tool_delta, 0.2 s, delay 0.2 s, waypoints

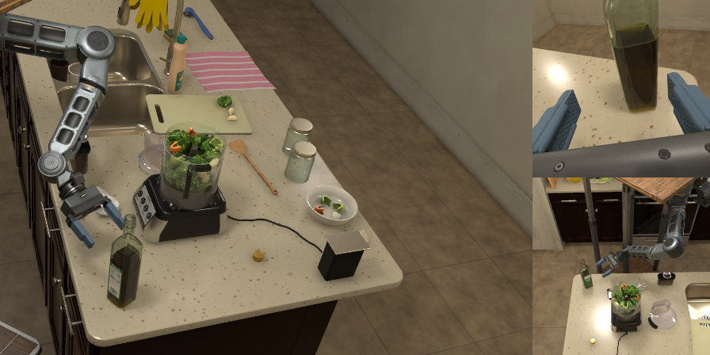R -161 1210 1215, 73 34 -59, -63 0 -78, 94. Camera 1355, 13 61 78, 98 -21 0

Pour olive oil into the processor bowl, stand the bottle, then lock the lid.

R492435420496492501500
